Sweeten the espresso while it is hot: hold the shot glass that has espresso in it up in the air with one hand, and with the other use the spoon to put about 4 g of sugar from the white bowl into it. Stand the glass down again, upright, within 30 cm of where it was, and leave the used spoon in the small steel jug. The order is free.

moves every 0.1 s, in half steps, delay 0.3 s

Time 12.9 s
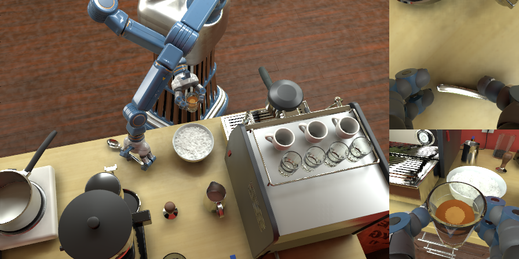C563 R506816444537534414408500460044t500467616i515533617m485534617e422759512 L453839390496590458412517544054t500539610i515463611m485463611e496750465

hold
L503500503501506498500
L506500507504516495500
L509498510510530491500
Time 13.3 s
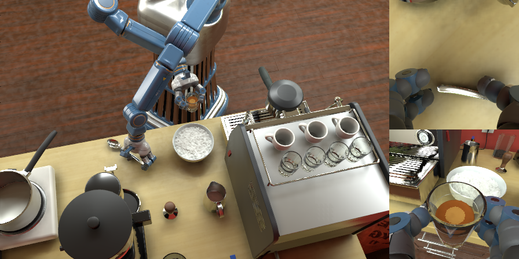C563 R506816444537534414408500460044t500467616i515533617m485534617e422759512 L453839390497591458412517544054t500539610i515463611m485463611e496750465

L510498513512542487500
L509498515510548487500
L506498518508552486500e528502490
L500498522506552485500
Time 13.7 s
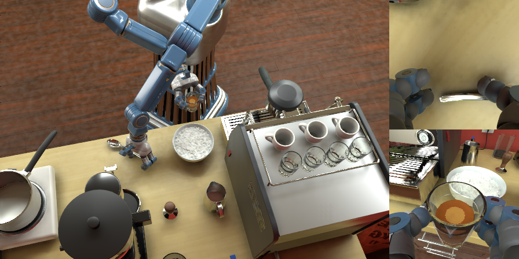C563 R506816444537534414408500460044t500467616i515533617m485534617e422759512 L455839392495593463422519559054t500539610i515463611m485463611e499749464

L496496524504552484500
L495492524502554486500
L495484517500556489500
L497474507500558494500
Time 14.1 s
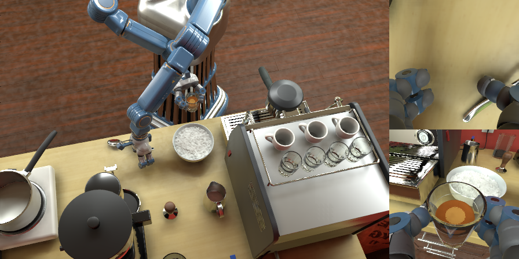C563 R506816444537534414408500460044t500467616i515533617m485534617e422759512 L455838396492595471453522585054t500539610i515463611m485463611e504749462

L501466498500560496500
L503470499502564494500
L503478503506566490500
L503486508511566485500
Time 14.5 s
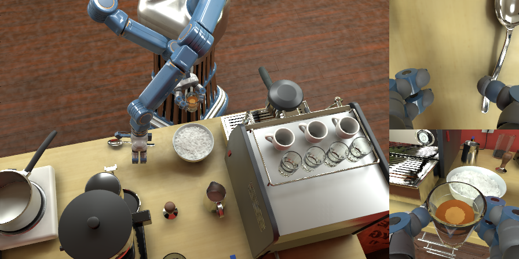C563 R506816444537534414408500460044t500467616i515533617m485534617e422759512 L454834398488596475495524597054t500539610i515463611m485463611e508746462

L505494513512566481500
L505496515508568480500
L502494516508568482500
L504494517506568485500
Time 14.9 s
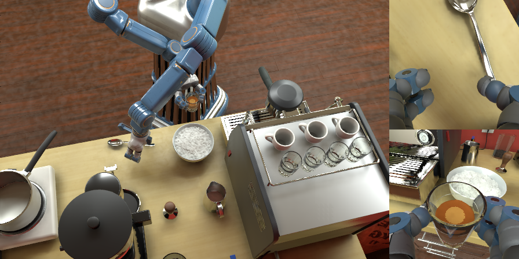C563 R506816444537534414408500460044t500467616i515533617m485534617e422759512 L455830399487598488544517588054t500539610i515463611m485463611e511749460

L505496515505570487500
L505496515505570489500
L504494517503570493500e505502498
L505494515502572496500
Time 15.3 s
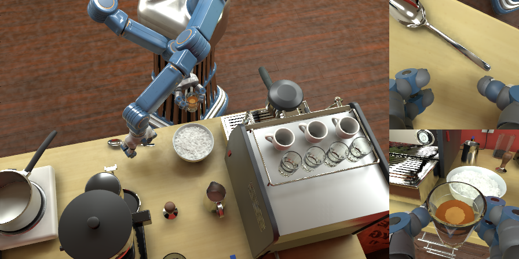C563 R506816444537534414408500460044t500467616i515533617m485534617e422759512 L456829402496600498584505555054t500539610i515463611m485463611e505753462

L507496514500572500500
L507494516500570500500
L506494518500570500500
L504494517500572500500
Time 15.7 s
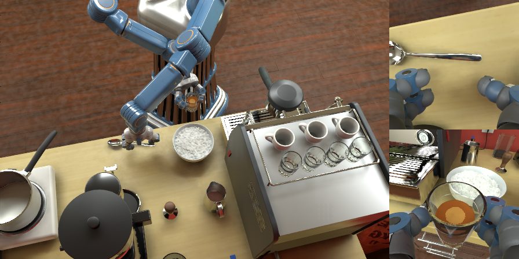C563 R506816444537534414408500460044t500467616i515533617m485534617e422759512 L457828405500600500600500503054t500539610i515463611m485463611e506754461

L505496515500572500500
L504496512500570500500
L502496510500570500500
L501496507500570500500e514504497
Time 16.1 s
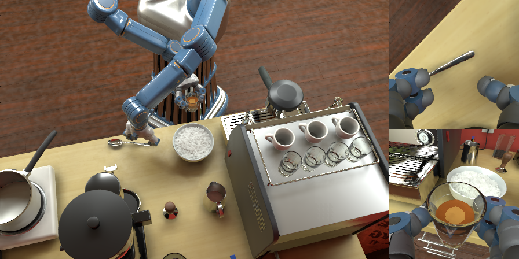C563 R506816444537534414408500460044t500467616i515533617m485534617e422759512 L458827409500600500590500457054t500539610i515463611m485463611e510750460

L502498505500570500500
L503500503500568500500
L499500502500564500500
L499500502500548500500
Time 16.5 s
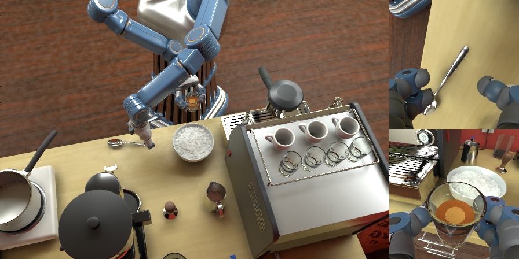C563 R506816444537534414408500460044t500467616i515533617m485534617e422759512 L458826411500600500555500417054t500539610i515463611m485463611e514749460

L502498501500530500500
L502498501500514500500
hold
hold
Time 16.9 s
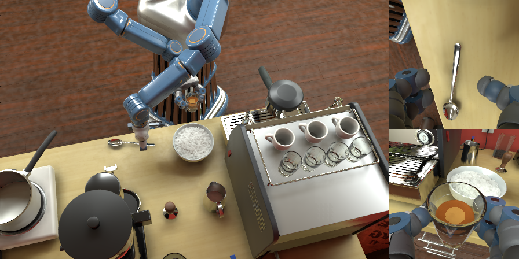C563 R506816444537534414408500460044t500467616i515533617m485534617e422759512 L458827411500600500512500401054t500539610i515463611m485463611e515750459

hold
hold
hold
L499500502
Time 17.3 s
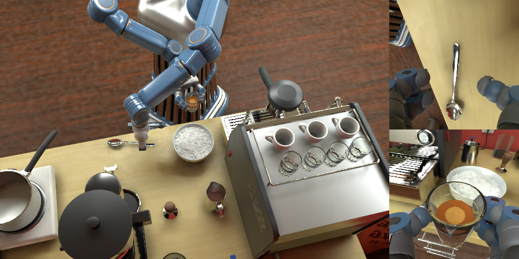C563 R506816444537534414408500460044t500467616i515533617m485534617e422759512 L458827411500600500506500400054t500539610i515463611m485463611e515750459

hold
hold
L502500501
hold
L502502501500502500500t500494498i500505498m500505498
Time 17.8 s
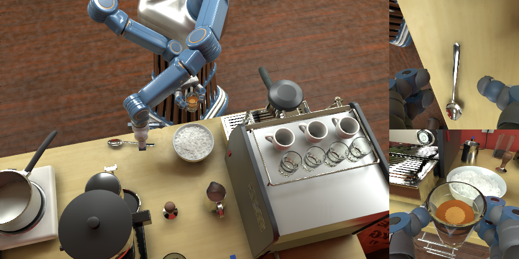C563 R506816444537534414408500460044t500467616i515533617m485534617e422759512 L458827411500600500506500400054t500539610i515463611m485463611e515750459

L502506501t500488498i500511498m500511498
L503516499500504500500t500488498i500512498m500512498
L505528498500506500500t500497499i500503499m500503499
L507534499500508500500t500494497i500506498m500506498
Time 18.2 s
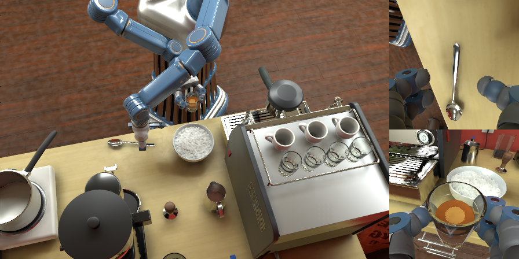C563 R506816444537534414408500460044t500467616i515533617m485534617e422759512 L459827411500600500506500400052t500538610i515463611m485463611e515750459

L506534500500508500500t500498500i500502500m500502500
L504530500t500495498i500504499m500504499
L502524501500502500500t500499501i500501501m500501501
L499518502t500498500i500502500m500502500
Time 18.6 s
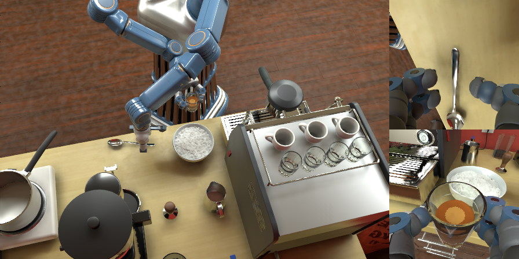C563 R506816444537534414408500460044t500467616i515533617m485534617e422759512 L460833410500600500501500400035t500529608i515472609m485472609e514753459

L500512500t500495498i500504498m500504498
Lt500499500i500501500m500501500
Lt500501501
hold
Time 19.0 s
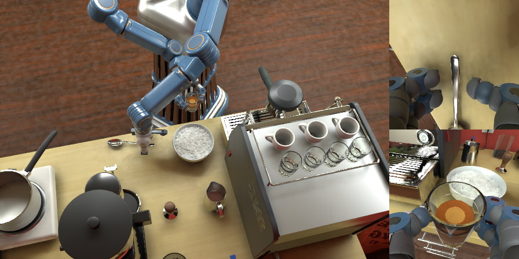C563 R506816444537534414408500460044t500467616i515533617m485534617e422759512 L460838410500600500499500400029t500526607i515475609m485475609e514757459

hold
L499502502
L499506502
L502510501
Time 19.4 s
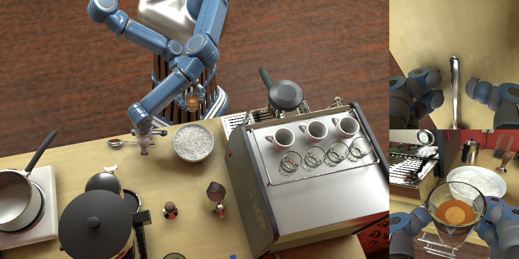C563 R506816444537534414408500460044t500467616i515533617m485534617e422759512 L460839410500600500499500400026t500524607i515476609m485476609e513758459

L502510501
L500508500
L500508500
L500498500
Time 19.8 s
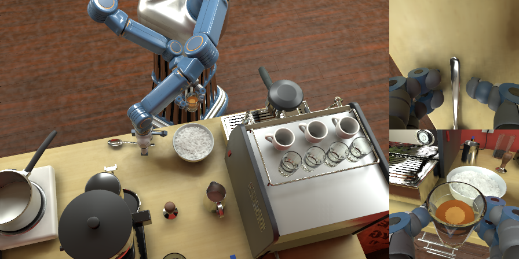C563 R506816444537534414408500460044t500467616i515533617m485534617e422759512 L460841410500600500499500400027t500525608i515476609m485476609e513758459

L499498502t500502501
hold
hold
Lt500501501
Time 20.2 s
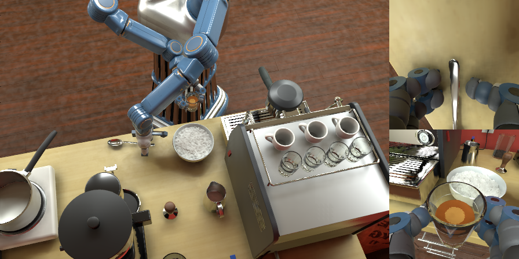C563 R506816444537534414408500460044t500467616i515533617m485534617e422759512 L460841410500600500499500400027t500525607i515476609m485476609e513759460

hold
Lt500499500i500501500m500501500
Lt500496500i500504500m500504500
Lt500495500
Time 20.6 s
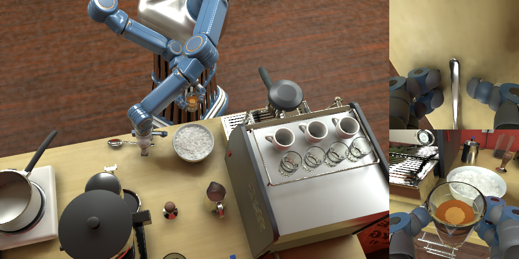C563 R506816444537534414408500460044t500467616i515533617m485534617e422759512 L460841410500600500499500400027t500526607i515476609m485476609e513759460

Li500505500m500505500
Lt500496500i500505500m500505500
Lt500496500i500505500m500505500
Lt500496500i500505500m500505500
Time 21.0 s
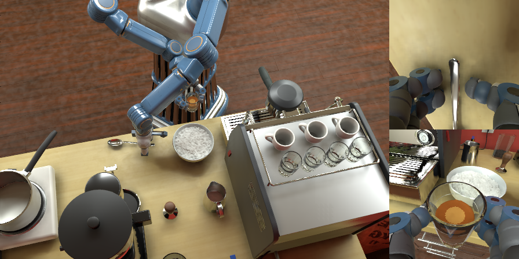C563 R506816444537534414408500460044t500467616i515533617m485534617e422759512 L460841410500600500499500400022t500523607i515478609m485478609e513759460

Lt500496500i500505500m500505500
Lt500496500i500506501m500506501
Lt500496501i500506503m500506503
Lt500496501i500507502m500507502
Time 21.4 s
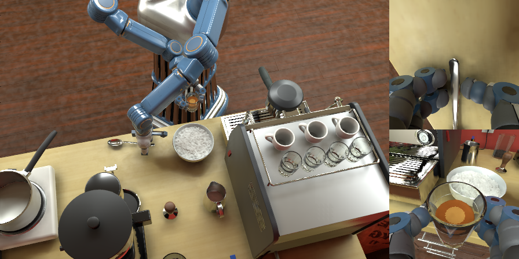C563 R506816444537534414408500460044t500467616i515533617m485534617e422759512 L460841410500600500499500400013t500519607i515483609m485483609e513759460

Li500506500m500501499
Lt500499499i500502499m500502499
Lt500498497i500502498m500503498
L502502501
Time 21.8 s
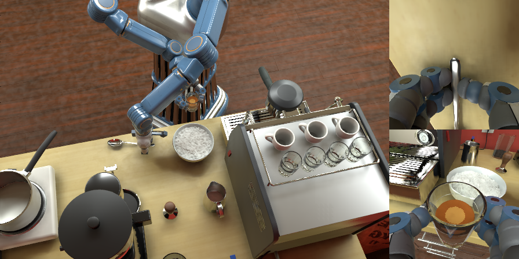C563 R506816444537534414408500460044t500467616i515533617m485534617e422759512 L460841410500600500499500400003t500515608i515489612m485489612e513759460

Lt500497498i500503499m500503500
Lt500496498i500503499
hold
L500500500t500495497i500504498m500503498
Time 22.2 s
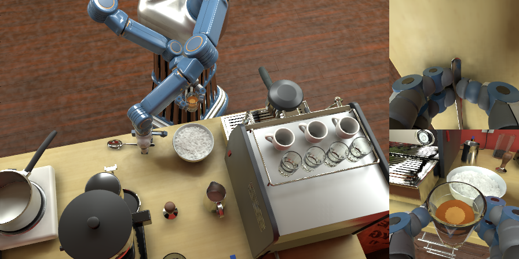C563 R506816444537534414408500460044t500467616i515533617m485534617e422759512 L460841410500600500499500400001t500514608i515491611m485491611e513759459

hold
hold
L502496501t500494495i500504497m500504497
L500492500
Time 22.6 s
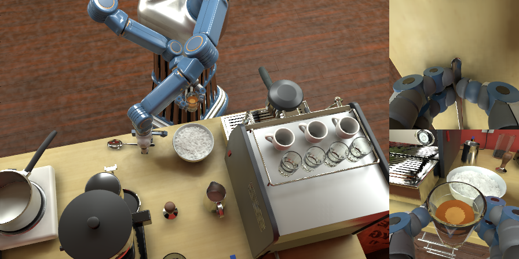C563 R506816444537534414408500460044t500467616i515533617m485534617e422759512 L460841410500600500499500400000t500514608i515491612m485492611e513759459

L500482500t500493495i500505497m500505497
L499474502
L501470503m500504498
L507466503501498498500t500496497i500503498m500502498
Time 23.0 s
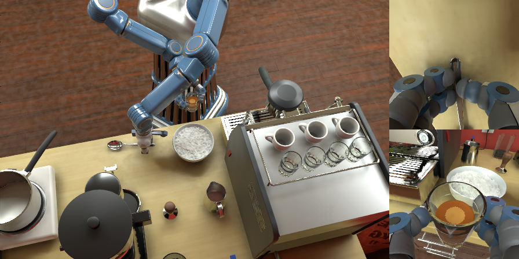C563 R506816444537534414408500460044t500467616i515533617m485534617e422759512 L460840410500600500499500400000t500514608i515492611m485492611e513758459

L524450510503492493500t500498499i500502499m500501499
L543430516507484488500
L556422521509480484500
L564426524508478482500m500502498
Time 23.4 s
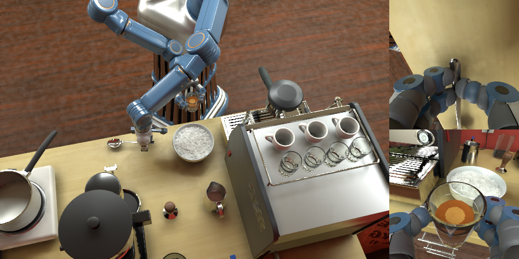C563 R506816444537534414408500460044t500467616i515533617m485534617e422759512 L461834411501600500500500400000t500513608i515491612m485492611e515754459

L570434525508476482500
L577438523509476482500e543456507
L582442521509476482500
L585448520507476483500
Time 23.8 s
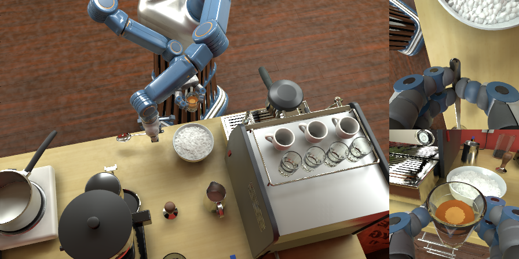C563 R506816444537534414408500460044t500467616i515533617m485534617e422759512 L472819414512599506514504401000t500513608i515491612m485492612e521741460

L584450522507476483500
R498498499 L585452520507476483500
R495496491 L587456521506476485500
R487492479 L589460521506476485500
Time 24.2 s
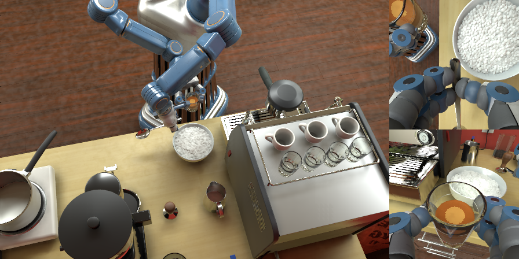C563 R506816444537534414408500460044t500467616i515533617m485534617e422759512 L487807418521597514530507405000t500513608i515491612m485492611e531730462

R475486461500498500500 L592468523507476483500
R464480446500496500500 L591480525509476482500
R458478435500496500500 L586496527509478482500
R458480433500496500500 L580510526508480482500e532502507
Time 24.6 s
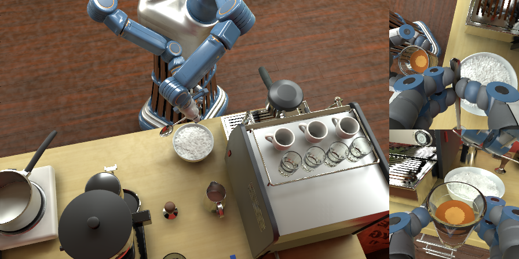C563 R505815443537534414408500460044t500467616i515533617m485533617e421758512 L506798422529593522548506412000t500513608i515491612m485492611e540722466

R462482430500496500500 L561512519506486485500
R463486426500494500500 L540510512506492492500
R466492425500494500500 L518506508502496494500
R470498425500494500500
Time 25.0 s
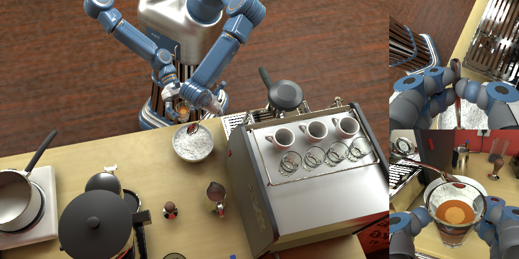C563 R497812430540534415409500458044t500467616i515533617m485533617e419756514 L526795428536587533563503422000t500513608i515491612m485492611e548719469

R474500427500492500500
R474500431500492500500
R482498449
R489500469498498499500
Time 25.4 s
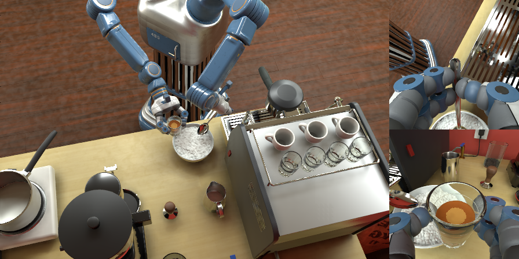C563 R489809412544534417412500453044t500467616i515533617m485533617e422758512 L533797430540583538568501426000t500513608i515491612m485492611e550720469

R495500487
Lm500503498
hold
hold
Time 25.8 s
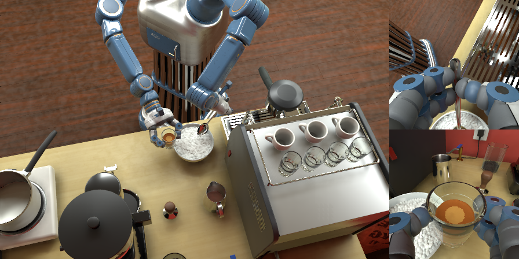C563 R484810400548534419414501450044t500467616i515533617m485533617e428765510 L533797430540583538568501426000t500513608i515491612m485492611e549720469

hold
hold
hold
R501496503
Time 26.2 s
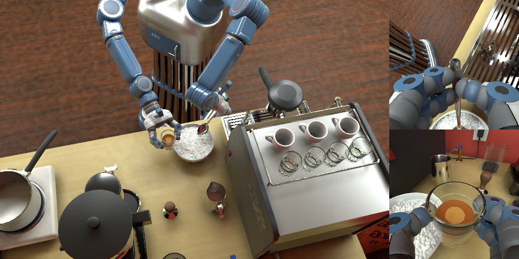C563 R484810399548534419414500450044t500467616i515533617m485533617e428766510 L533797430540583538567501426000t500513608i515491612m485492611e549720469

hold
hold
hold
L500506500
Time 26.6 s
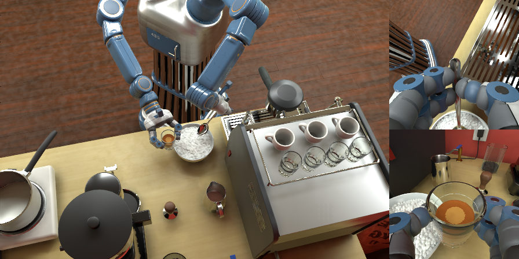C563 R484810399548534419414500450044t500467616i515533617m485533617e428766510 L533797430540583538567501426000t500513608i515491612m485492611e549720469

L498514499502498501500
L497526497504496500500
L497536497505496498500
L494536493502498501500
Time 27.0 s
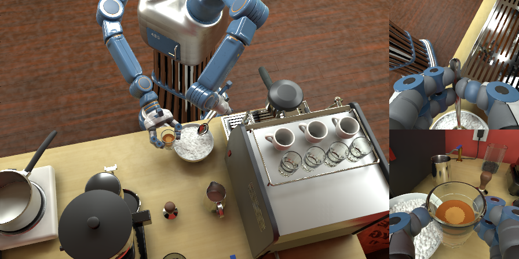C563 R484810400548534419414500450044t500467616i515533617m485533617e428766510 L533798430540583538567501426000t500513608i515491612m485492611e549720469

L490528492
L487522488497500503500
L484520487496500505500
L481512483
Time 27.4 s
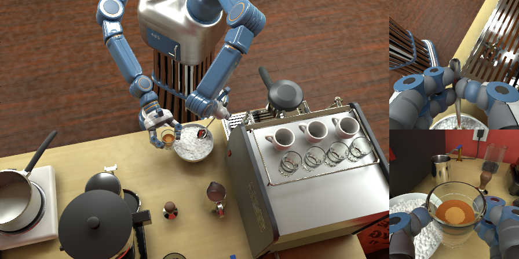C563 R484810399548534419414500450044t500467616i515533617m485533617e428766510 L532805429539582541569503428000t500513608i515491612m485492611e548726466

L480504481497500503500
L486490486t500497498i500503498m500502499
L493480495497500503500
Rt500509497i500492498m500492498 L503480503492500510500
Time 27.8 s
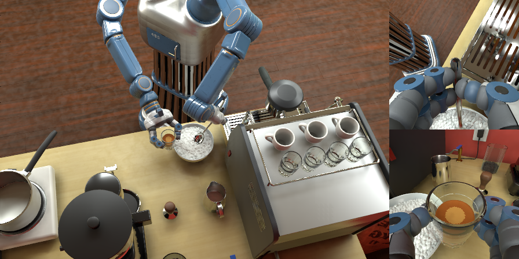C563 R484810400548534419414500450044t500467616i515533617m485533617e428766510 L528809426537584540569504428000t500513608i515492612m485493611e545730463

L509488510484500517500
L514498514478500521500
L517508518477500525500
L517512518476500527500e565462542
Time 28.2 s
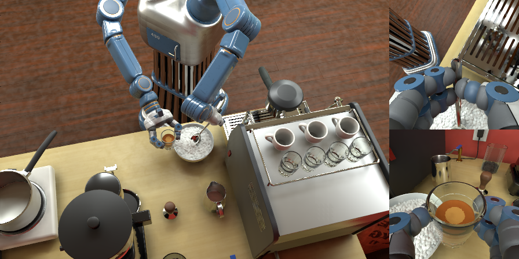C563 R484810399548534419414501450044t500467616i515533617m485533617e428766510 L527806424534587537569504428000t500513608i515492612m485493611e546728464

L515510515473500528500
L517504516474500526500
L515492517480500522500
L512466513488500513500
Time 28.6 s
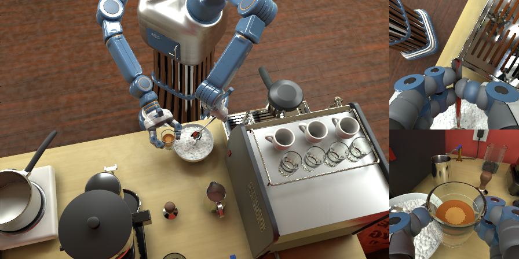C563 R484810400548534419414500450044t500467616i515533617m485534617e428766510 L530807427517596521568504427000t500513608i515492612m485493611e558718472

L510444508
L508436508
L504438506
R504498502 L493452501502500501500
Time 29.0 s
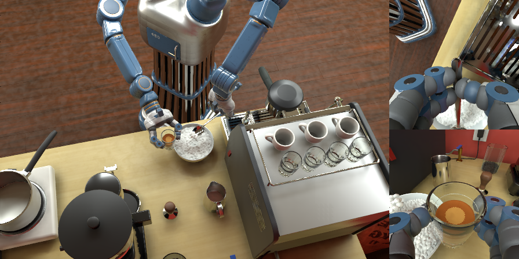C563 R484810400548534419414500450044t500467616i515533617m485534617e428766510 L533805430502600507568503427000t500513608i515492612m485493611e567710482

R507498503 L479470493
R511500505 L467486486502500501500
R516500504 L461496484504500502500
R519498506 L461502484
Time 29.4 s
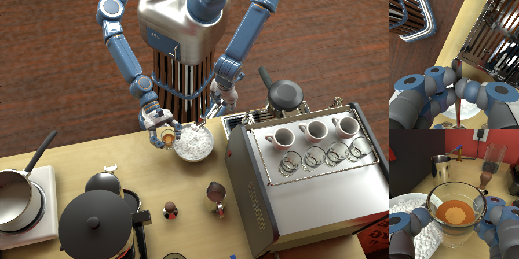C563 R484809400548534419414500450044t500467616i515533617m485534617e428766510 L533792431502600507568504427000t500513608i515492612m485493611e566703488

R521498507 L461502484502500501500
R520498508 L463502485
R518498508 L464502487502500501500
R514496503 L473500491
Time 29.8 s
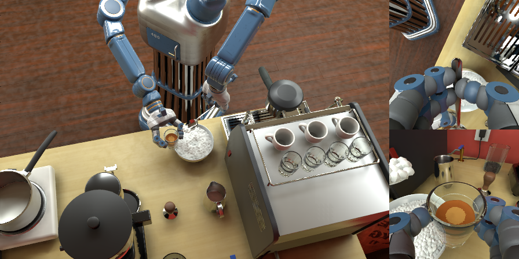C563 R487810400548534419414501450044t500467616i515533617m485534617e429765510 L525791428501600509568506427000t500513608i515492612m485493611e562706483

R509498504 L483498493
L493498497
hold
hold
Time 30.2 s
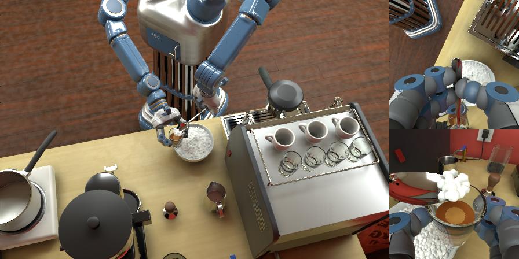C563 R491810401547534419414500450044t500467616i515533617m485534617e430764509 L518792425501599510568507427000t500513608i515492612m485493611e559709478

R500498500
hold
hold
hold
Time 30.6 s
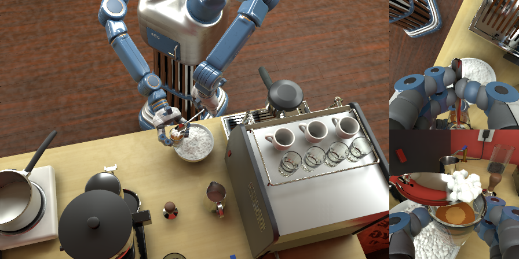C563 R492810402548534419414500450044t500467616i515533617m485534617e430764509 L517791424501599510568507427000t500513608i515492612m485493611e558710478

hold
L503496499498504495500
L507492494495510487500
L510488491491516481500
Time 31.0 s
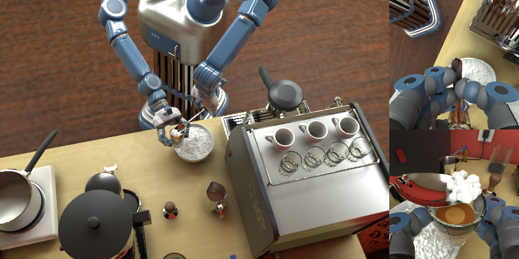C563 R492810402548534419414500450044t500467616i515533617m485534617e431764509 L517791424501599510568507427000t500513608i515492612m485493611e558710478

L513486490487520475500e485492500
L513486488485522474500
L511486485485522474500
L509486484483522473500
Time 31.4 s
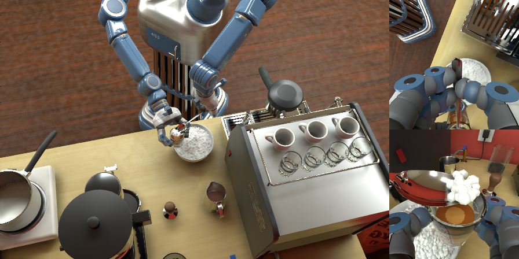C563 R492810402548534419414500450044t500467616i515533617m485534617e431764509 L518790423510599506563498422000t500513608i515492612m485493611e556708478

L506488485482522475500
L506488485481522477500
L505488487481522477500
L505488489479522478500
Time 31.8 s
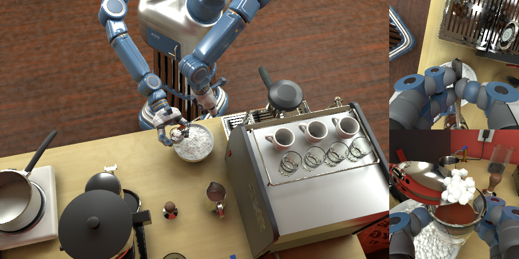C563 R492810402548534419414500450044t500467616i515533617m485534617e431764509 L520787419530595491546477414000t500513608i515492612m485493611e552706478

L501490487478522480500
L500490489478522480500
L502490490476522479500
L502492490475522481500
